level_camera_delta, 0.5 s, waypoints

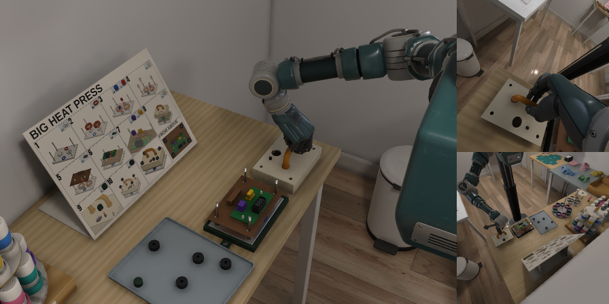R 163 934 1079, -7 97 24, 85 18 -50, 10, tips 15 34 124, 24 58 125, 5 58 125, -10 40 60, -21 40 54. Base. Camera 1024, -1 66 75, 100 1 0

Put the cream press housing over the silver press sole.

R496447497500565499490t502525490i498489496m500487494r499502497l500501498 B500500500
